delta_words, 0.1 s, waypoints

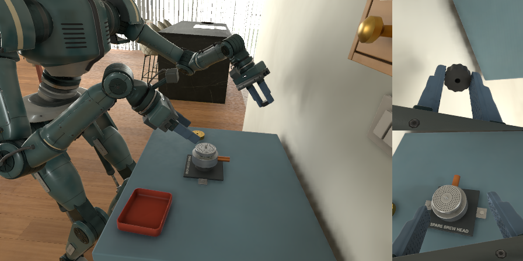R 0 285 548, 74 63 23, 29 1 -96, 74. L 246 274 763, 59 76 -27, -50 60 62, 31. Base. Camera 431, 3 46 89, 100 -6 0

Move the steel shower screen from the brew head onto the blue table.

R right 12 down 13 away 17 tipnear 1 ccw 1 tipleft 3 L down 1 tipaway 0 close 5 B500500500
